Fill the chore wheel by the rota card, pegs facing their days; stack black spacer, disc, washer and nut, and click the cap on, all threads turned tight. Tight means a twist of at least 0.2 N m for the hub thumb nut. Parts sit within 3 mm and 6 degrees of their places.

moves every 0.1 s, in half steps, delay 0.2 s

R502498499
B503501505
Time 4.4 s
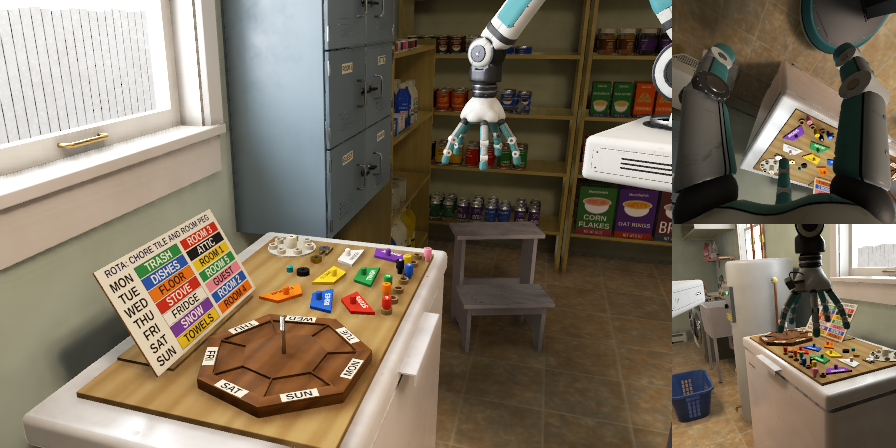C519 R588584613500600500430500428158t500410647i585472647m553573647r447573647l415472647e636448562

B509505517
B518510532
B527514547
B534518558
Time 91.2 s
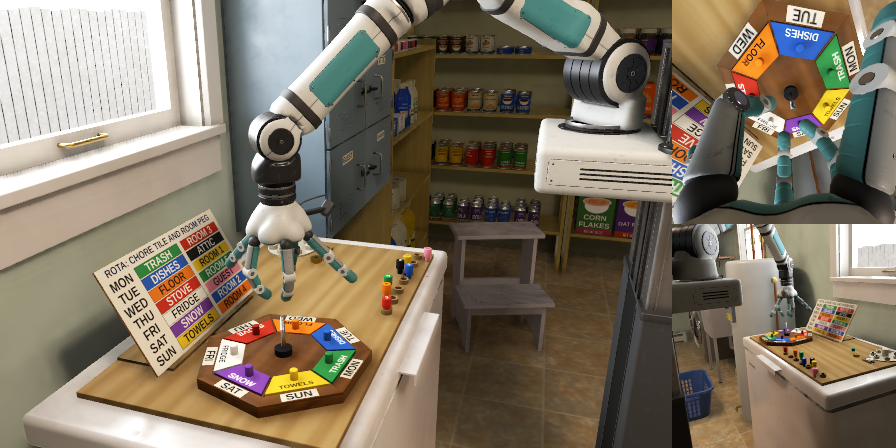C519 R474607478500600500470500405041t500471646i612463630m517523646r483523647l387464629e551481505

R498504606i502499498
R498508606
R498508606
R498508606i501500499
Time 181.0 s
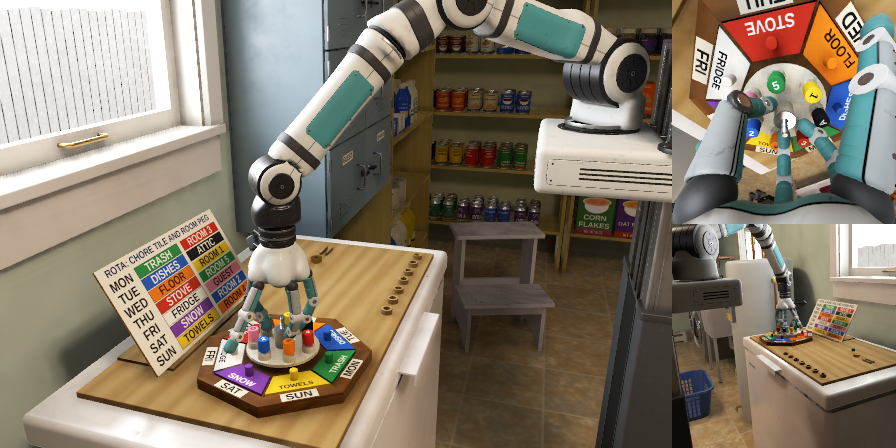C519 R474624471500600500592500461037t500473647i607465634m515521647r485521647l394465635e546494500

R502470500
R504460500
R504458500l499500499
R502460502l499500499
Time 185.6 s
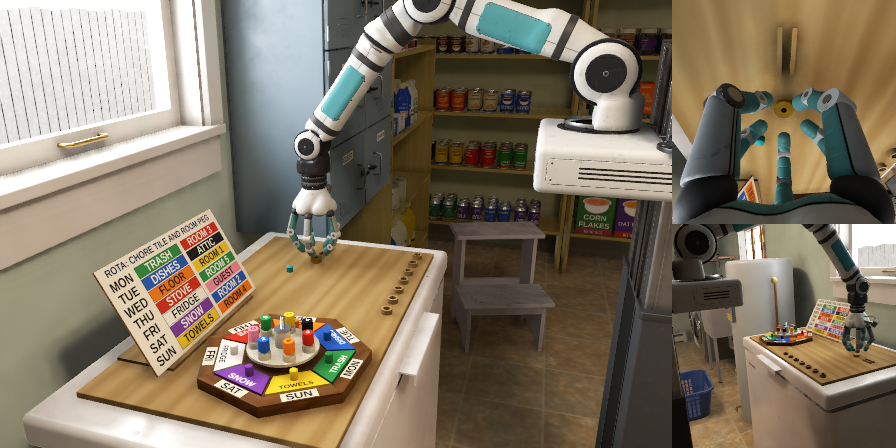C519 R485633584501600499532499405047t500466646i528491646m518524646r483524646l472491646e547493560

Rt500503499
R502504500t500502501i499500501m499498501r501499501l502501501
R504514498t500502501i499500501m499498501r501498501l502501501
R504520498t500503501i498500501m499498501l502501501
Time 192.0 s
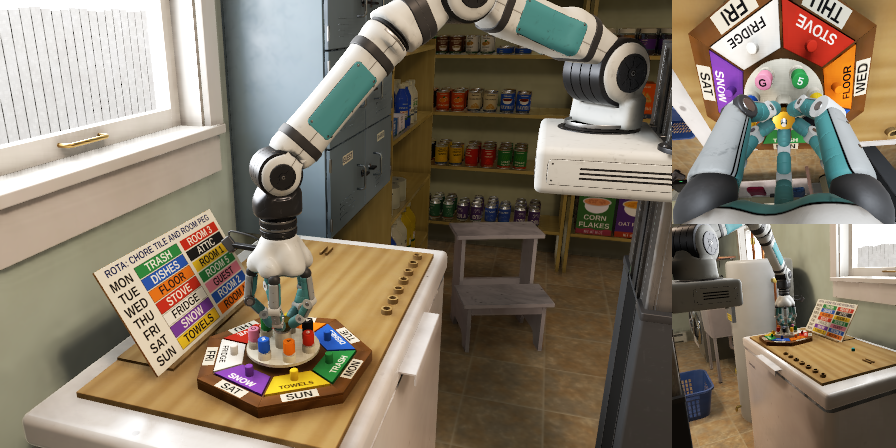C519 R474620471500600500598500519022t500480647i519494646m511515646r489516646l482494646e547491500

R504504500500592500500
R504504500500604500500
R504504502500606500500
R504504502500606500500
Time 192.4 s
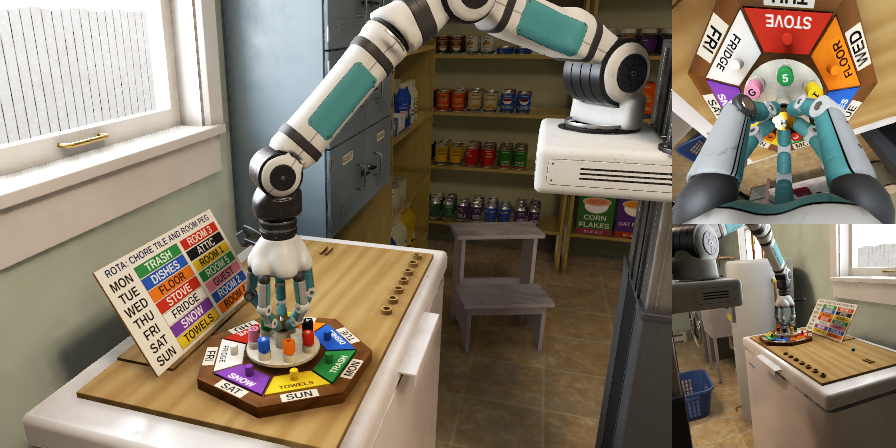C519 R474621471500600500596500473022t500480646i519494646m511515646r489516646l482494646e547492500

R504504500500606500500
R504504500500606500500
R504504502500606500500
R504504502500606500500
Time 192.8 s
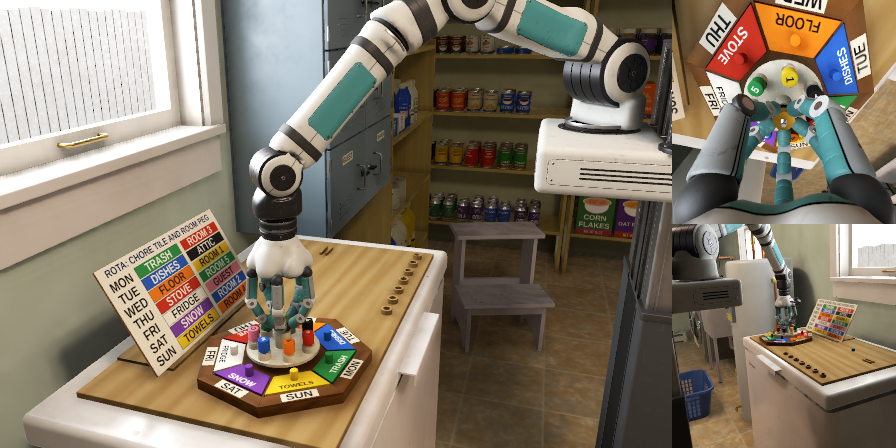C519 R474621471500600500549500413022t500480646i518494646m511515646r489516645l482494646e547492500

R504504502500606500500
R504504502500606500500
R504502500500606500500
R504502500500606500500
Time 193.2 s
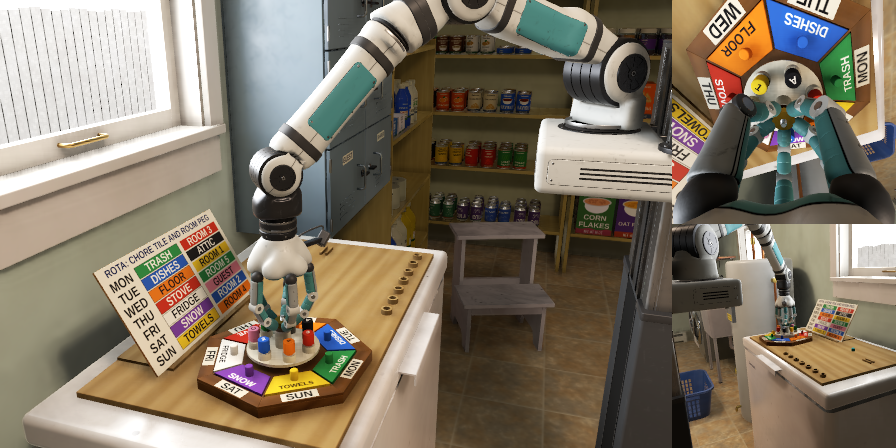C519 R474621471500600500473500404022t500480646i518494646m511515646r489516645l482494646e547492500

R504504500500606500500
R506502503500606500500
R506502503500606500500
R504504500500606500500
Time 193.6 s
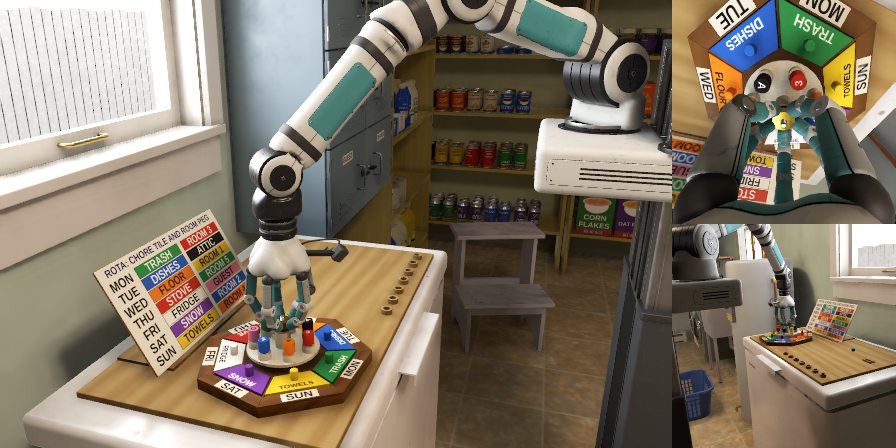C519 R474621471500600500413500451022t500480646i518494646m510515646r489516646l482494646e547492500

R504502500500606500500
R504502500500606500500t500509496i489506494l514503493
R504502500500606500500
R504502500498606500500
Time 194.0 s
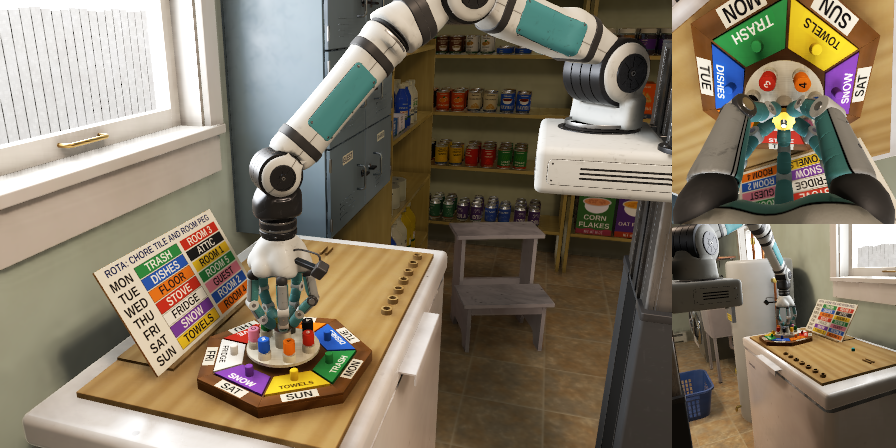C519 R474621471500600500404500527022t500480646i518494645m510515646r489516646l482494646e547492500

R504502500498606500500
R504502500500606500500
R504502500500606500500
R504502500500606500500
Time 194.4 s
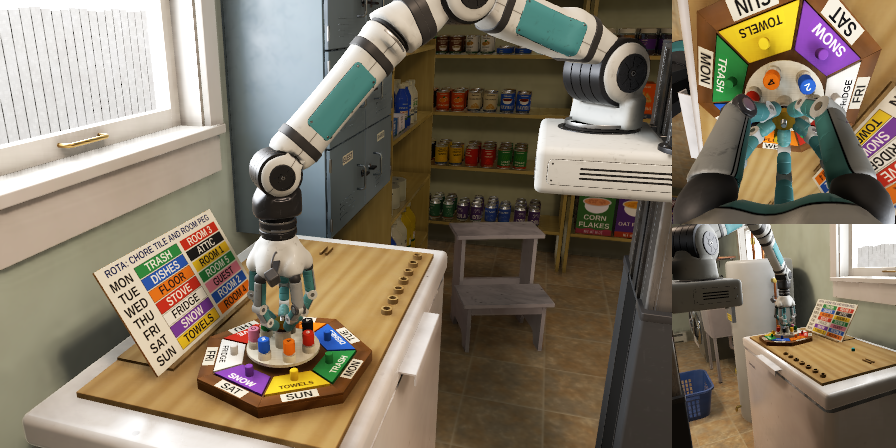C519 R474621471500600500451500587022t500481646i518495645m510515646r489516646l482494646e547492500

R504502500500606500500
R504502500500606500500
R504502500500606500500
R504502500500606500500
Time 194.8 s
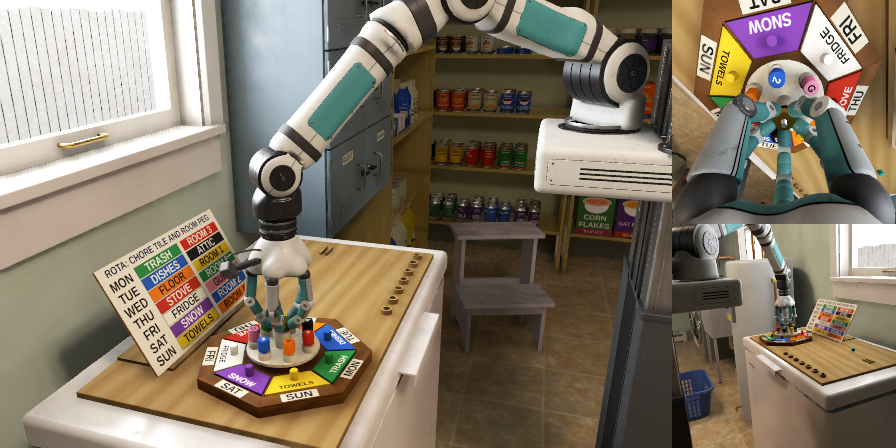C519 R474621471500600500527500596022t500481646i518495645m510515646r489516646l482494646e547492500

R504502500500578500500
R504502500500536500500
hold
hold
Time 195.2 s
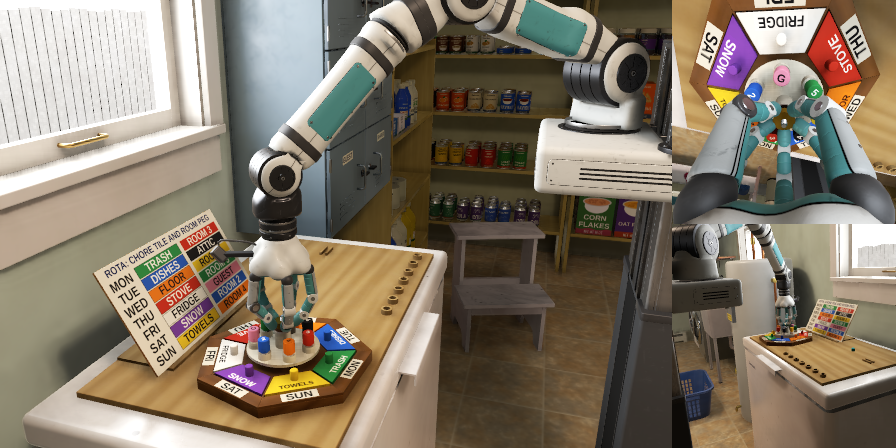C519 R474621471500600500583500556022t500480646i518495646m510515646r489516646l482494646e547492500

R504500500500498500500t500506497i492504496m495491495r505492496l510502495
R504498500500494500500t500502499i498501499m498497499r501498499l503501499
R504496500500486500500t500499500i501500500m500501500r500501500l499500500
R504498500500472500500
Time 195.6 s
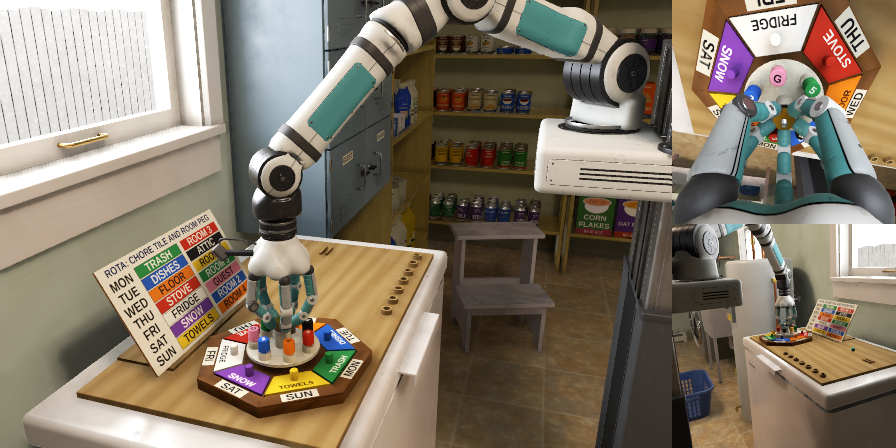C519 R474621471500600500585499553022t500480646i519495646m510515646r489516646l482494646e547492500

R504498500498442500500t500499500m501501500r499501500l499500500
R502498500498412500500i500500499l499500500
R502498502500398502500t500497500i502499500m502502500r498503500l497499500
R502498502500396502500i503498500m503502499r498502500l497499500
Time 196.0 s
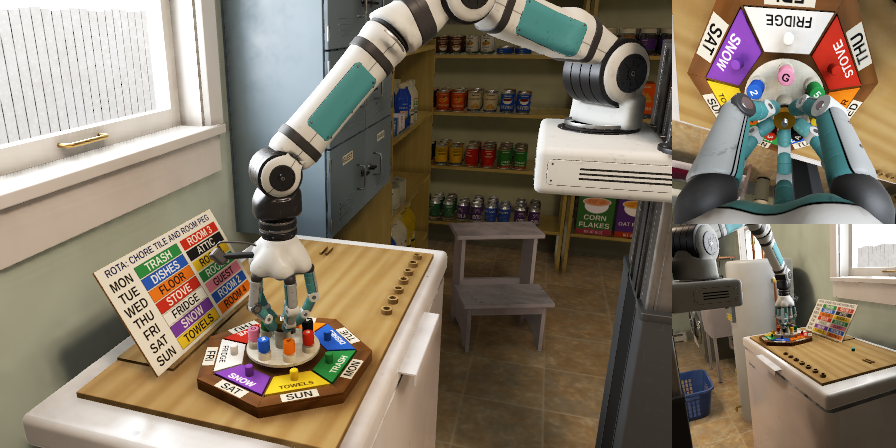C519 R475621471501600500570499572026t500478646i521494646m511518647r488517646l481494646e547492500

R502496500500396500500i503498500
R502496502500396500500i501499500l498499500
R502498502500394500500t500499500i501499500m502502500r499501500l498499500
R502498502500394500500l498499500
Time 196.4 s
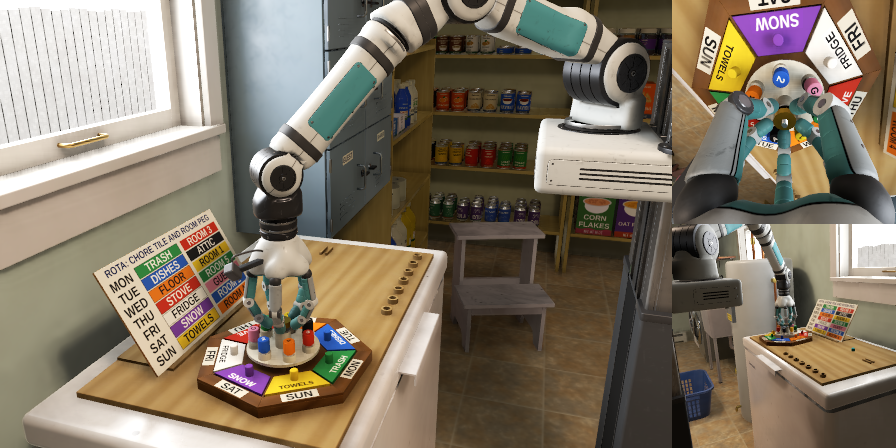C519 R474621471500600500500500600032t500476646i523493646m513519646r486519646l478493646e547492500

R504498500500396500500t500499500
R504496500498396500500
R502496500498396500500r499501500l499500500
R502498502500396500500
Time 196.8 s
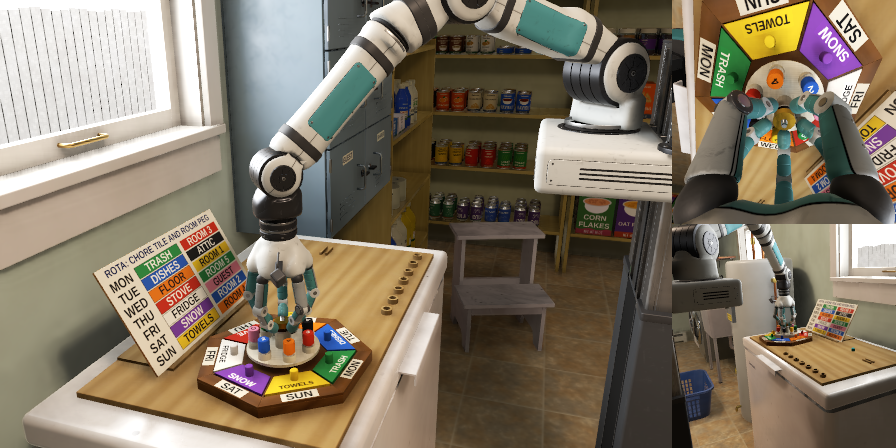C519 R474621471500600501429500570035t500475646i524492646m515521646r485520646l476492646e547492500

R502498502500396500500
R502498500500396500500
R504498502500396500500
R504498502500394500500
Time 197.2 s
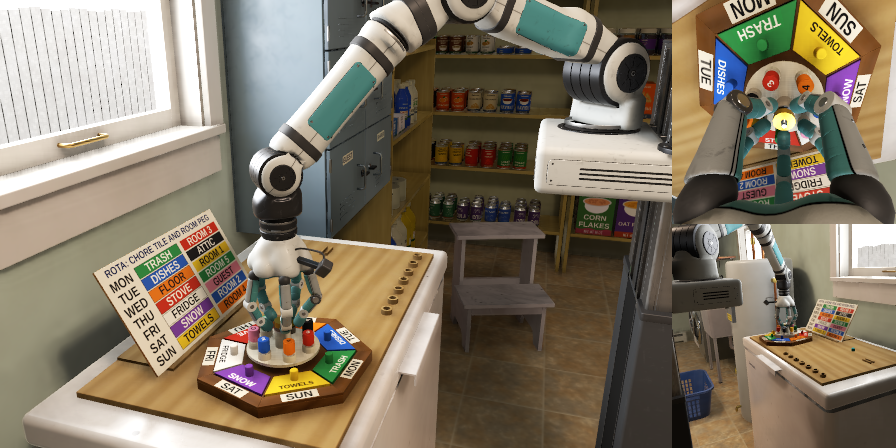C519 R474621471500600500400500500036t500474646i524492646m515521646r485521646l475492646e547492500

R502496500500394500500
R502496500500396500500
R504498500500396500500
R504498502500396500500
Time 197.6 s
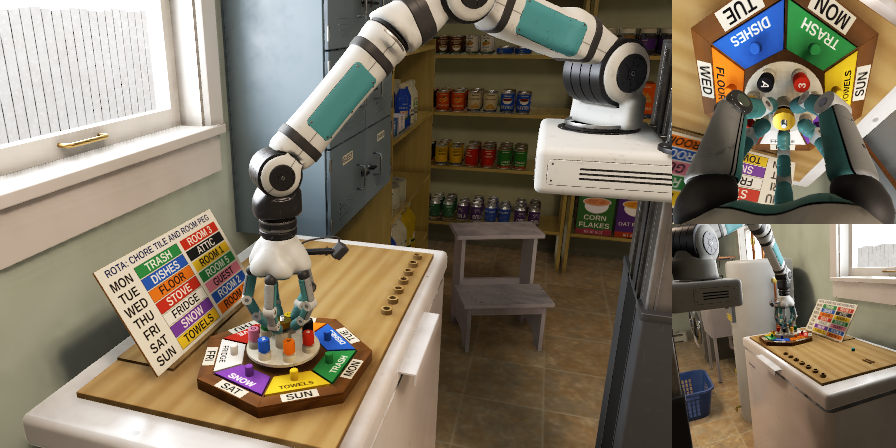C519 R474621471501600500430500429036t500474646i524492646m515521646r484521646l475492646e547492500

R502498502500396500500
R502498502500396500500
R504498500498394500500
R504496500498394500500
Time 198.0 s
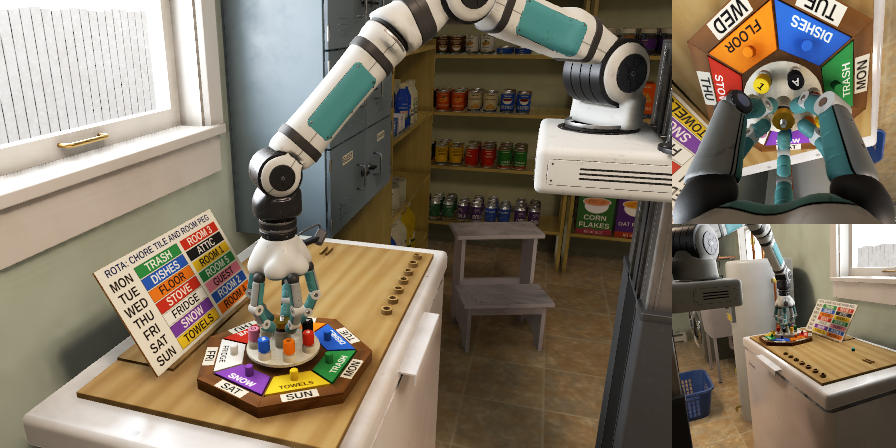C519 R474621471501600500500500400036t500474646i524492646m515521646r484521646l475492646e547492500

R502496502500396502500
R502498502500396502500
R502498500500396500500
R502498500500396500500
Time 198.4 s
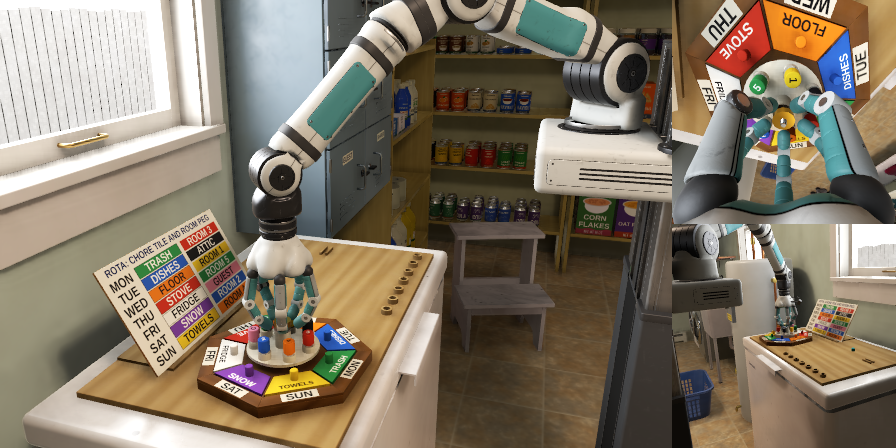C519 R474621471500600500571500430036t500474646i524492646m515521646r484521646l475492646e547492500

R504498500500396500500
R504498502500422500500
R502496502500464500500
hold
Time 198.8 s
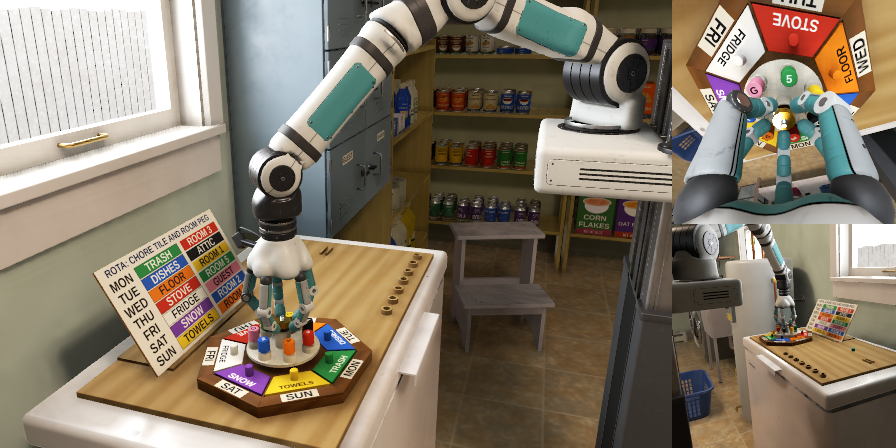C519 R474621471500600500600500500036t500474646i524492646m515521646r484521646l475492646e547492500

hold
R504498500i501500500r500501500
Rt500503500i498501500m498497500r502498500l503501500
Rt500505500i497501500m497496500l504501500
Rr502497500l504501500
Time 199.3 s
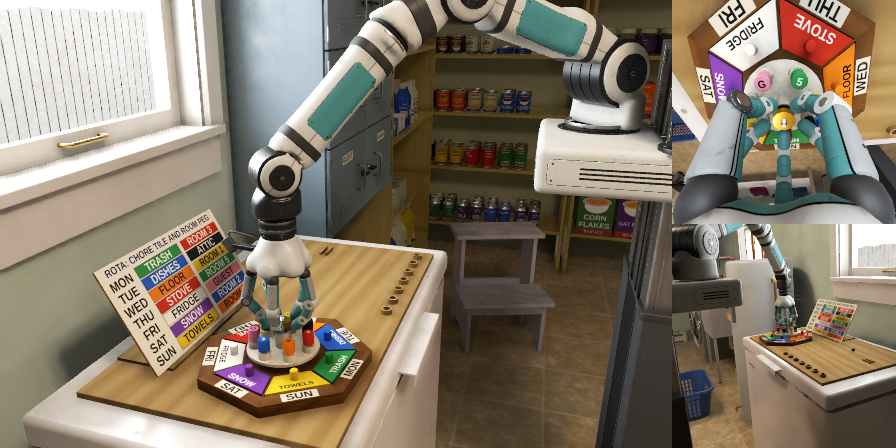C519 R474621471501600501599499516036t500474646i524492646m515521646r484521646l475492646e547492500

Rt500505500i496501500m497496500r502497500l504501500
Rt500499500i496501501m497496500r502497501l504502500
Rt500499500m497496500r502497501l504502500
Ri496501500m500500499r503496500l505502500
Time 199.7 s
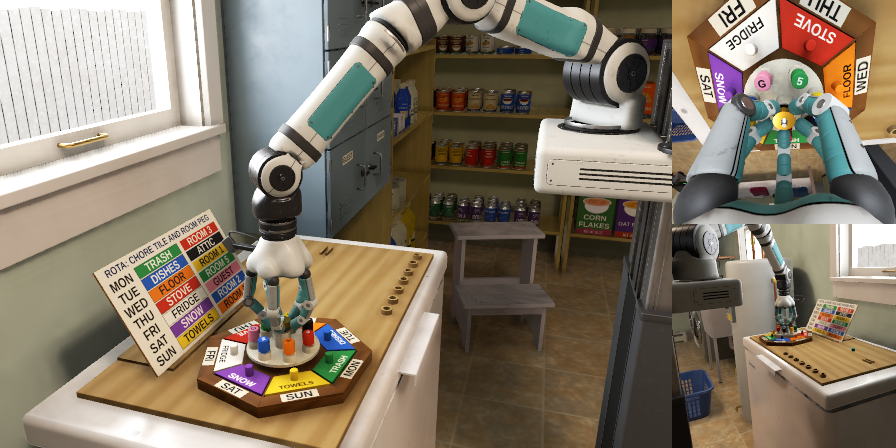C519 R474621471500600501599499516028t500479647i521493646m513518647r487519646l479493646e547492500

Ri500500499r503495500l500500499
Rt500501500i497501499m499498499r501498499l502501499
Rt500505498i492503496m495493497r504494496l507502496
Rt500509496i487505494m492488495r507490493l512504494
Rt500510495i484505492m491487492r509488492l515505492
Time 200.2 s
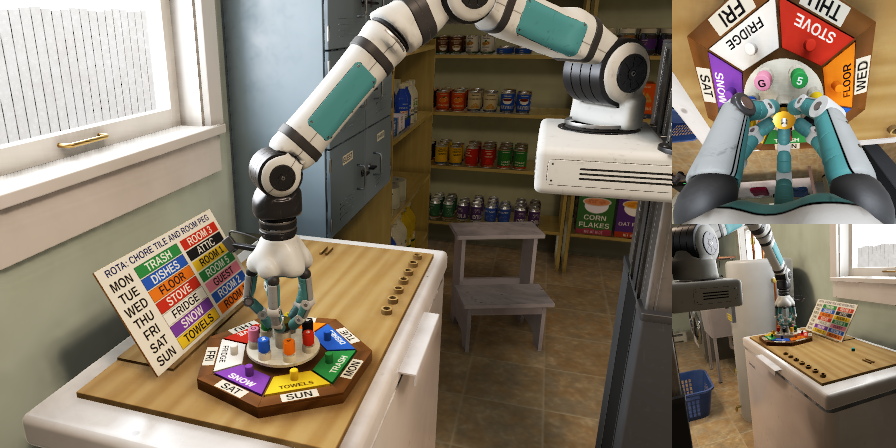C519 R474621471501600501599499516025t500478647i520493647m512517647r489516647l481494647e547492500

R502500502500510500500
R502502500500526500500
R502504500500554502500r508488493
R502504502500582502500r507488493
R502502502500600500500i486506492
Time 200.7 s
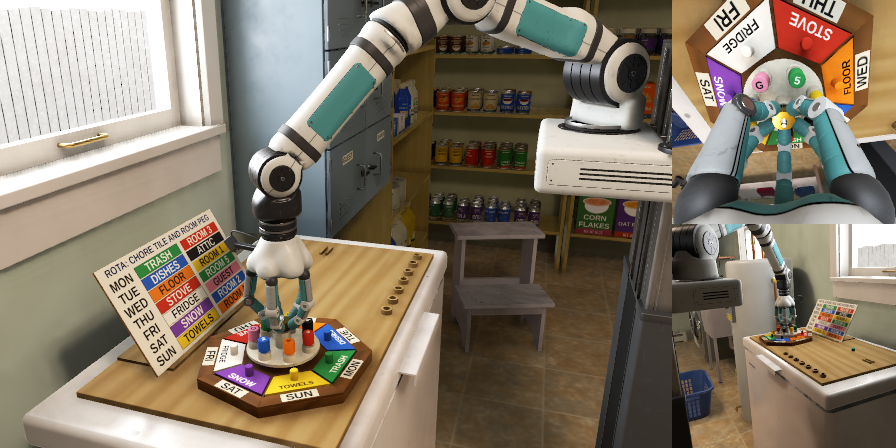C519 R474621471501600501600499507022t500479646i518493647m510515646r490515646l482494646e547492500

R502502502500606500500
R504502502500606500500
R504502502500606500500
R504502502500606500500
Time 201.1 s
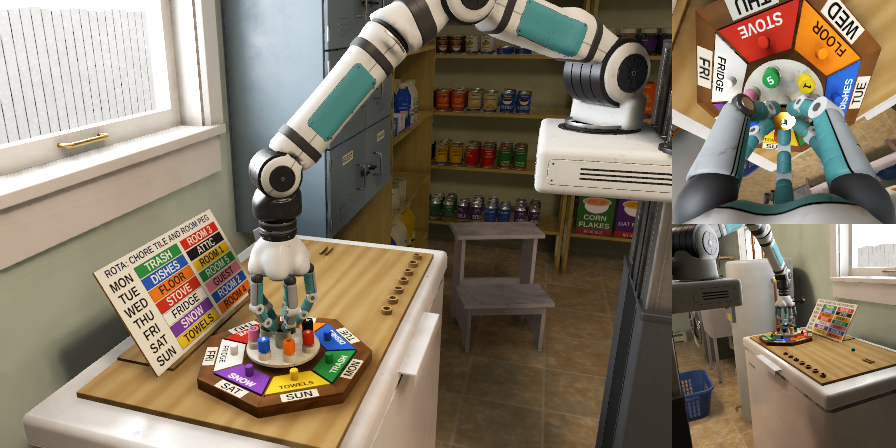C519 R474621471500600500582500443022t500480646i518494647m510515646r489515646l482494646e547492500

R504502502500606500500
R504502502500606500500
R504502502500606500500
R504502502500606500500
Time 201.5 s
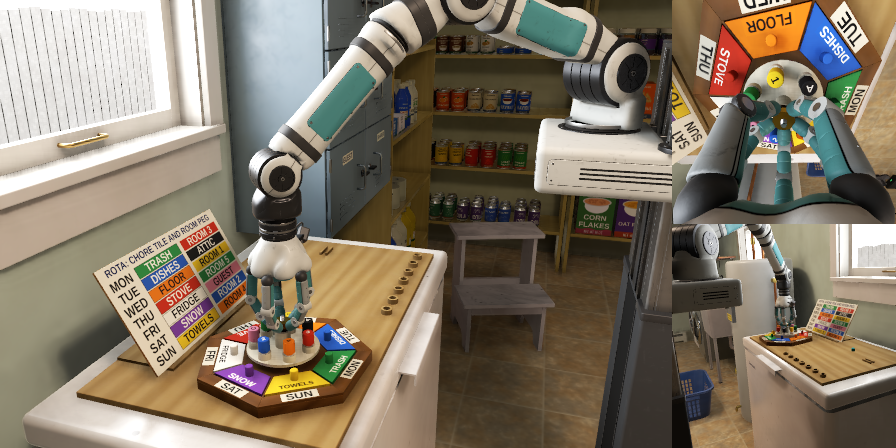C519 R474621471500600500517500401022t500479646i518494647m510515646r489515646l482494646e547492500

R504502502500606500500
R504502502500606500500m493487492l514506492
R504502500500606500500
R504502500500606500500
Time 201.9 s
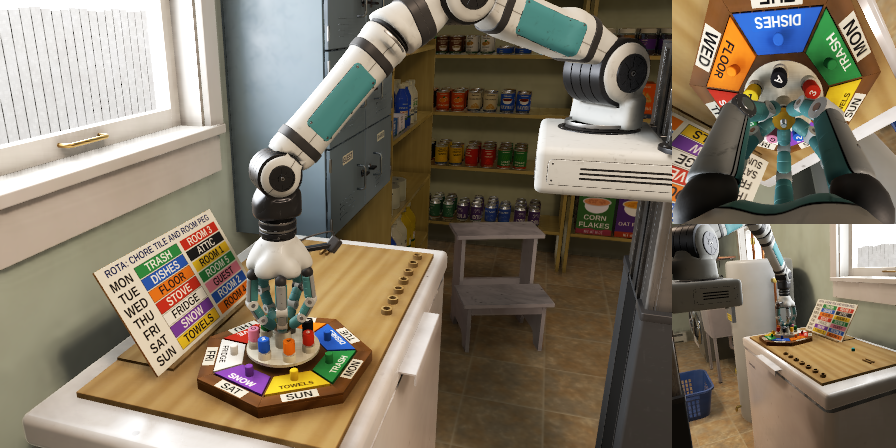C519 R474621471500600500442500418022t500479646i518494647m510515646r489515646l482494646e547492500

R506502501500604500500
R506502501500604500500
R504502500500606500500r506489493
R504502500500606500500
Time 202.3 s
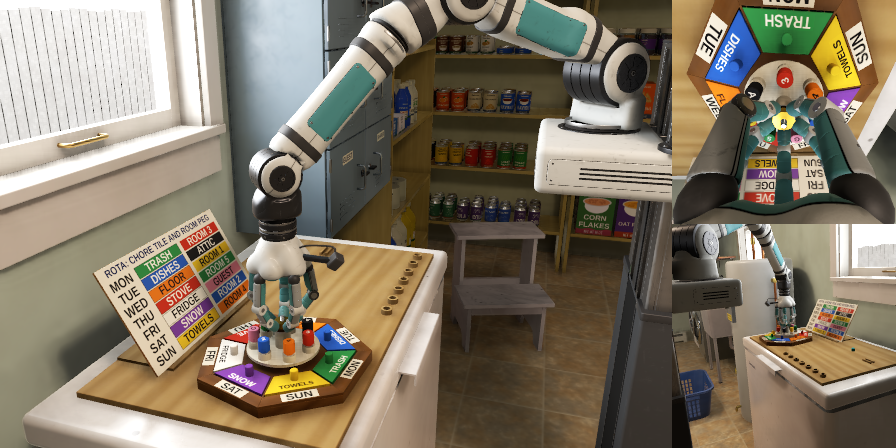C519 R474621471500600500402500482022t500480646i518494647m510515646r489515646l482494646e547492500

R504502500500606500500
R504502500500606500500
R504502500500606500500
R504502500500606500500
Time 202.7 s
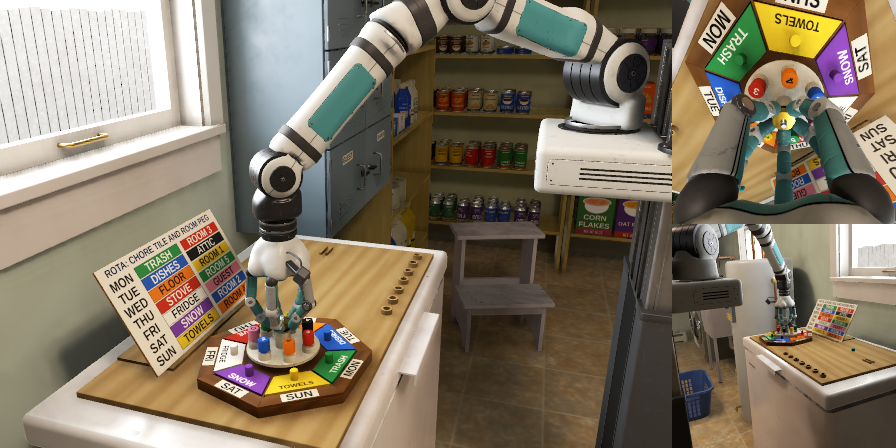C519 R474621471500600500418500557022t500480646i518494646m510515646r489515646l482494646e547492500

R504500500500606500500
R504500500500606500500
R504502500500606500500
R504500500500606500500
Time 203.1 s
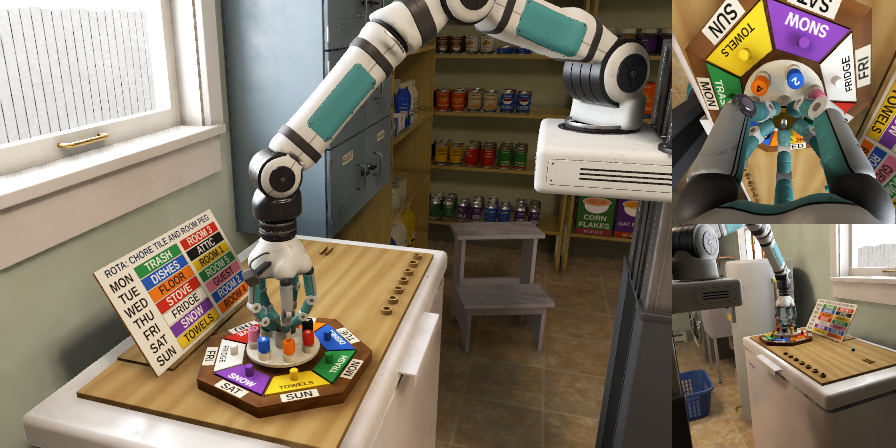C519 R474621471500600500483500598022t500480646i518494646m510515646r489515646l482494646e547492500

R504500500500606500500
R504500500500606502500
R504500500500592502500
R502500500500552500500
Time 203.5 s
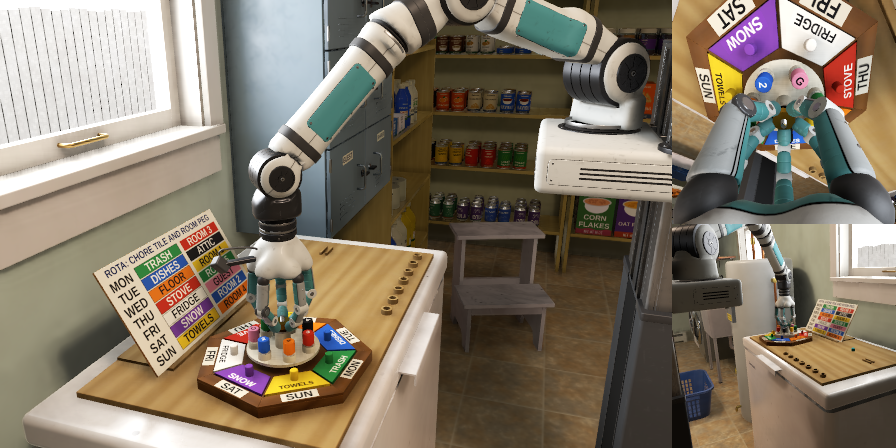C519 R474621471501600500558499582022t500480646i518494646m510515646r489515646l482494646e547492500

hold
R502500500500502500500
hold
hold
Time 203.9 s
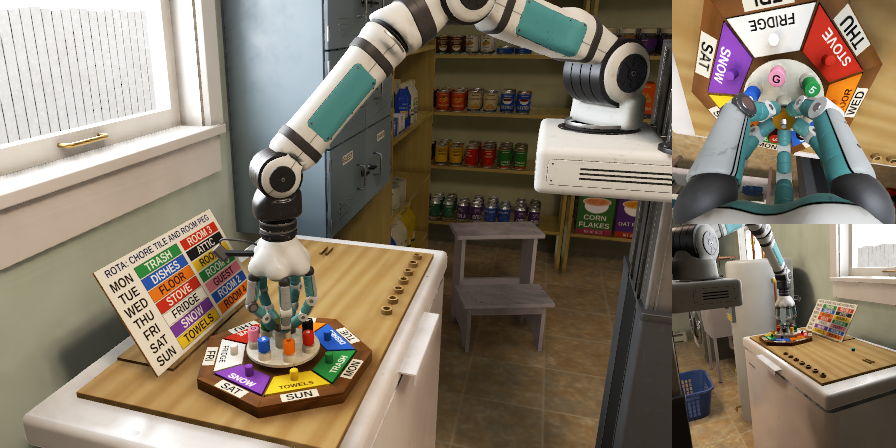C519 R474621471500600500586500550022t500480646i518494646m510515646r489515646l482494646e547492500

R502498500500498500500t500505497i491504495m495491495r504492496l510504495
R502496500500494500500t500501499i498501499m499498499r501498499l502501499
R502496500500486500500t500499500i501500500m500501500r500501500l499500500
R504496500500472500500
R504496502498440500500t500499500m501500500r500500499l499500500
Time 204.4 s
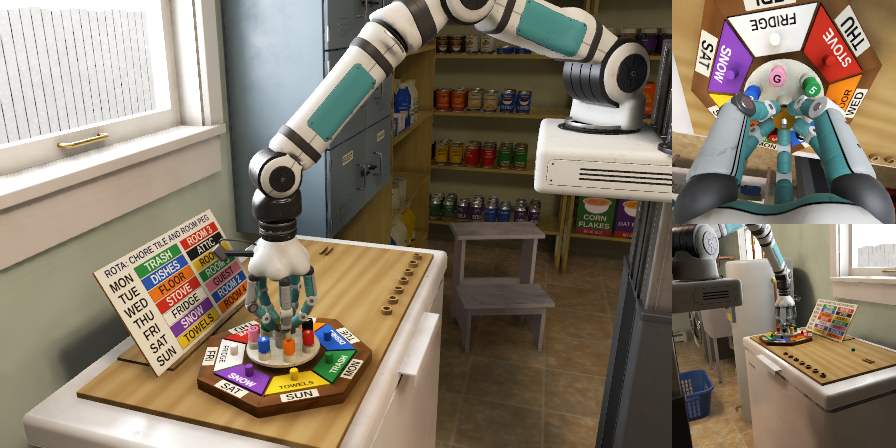C519 R474621471501600500585499553024t500479646i519494647m511516646r489516647l482494647e547492500

R502498502498410500500t500499500i500499500r499501500
R502498502500398502500t500496500i503498500m503502500r498503500l496499500
R504498500500396502500i503498499m503502499r498503500l496499499
R504496500500396500500t500498500m502502499
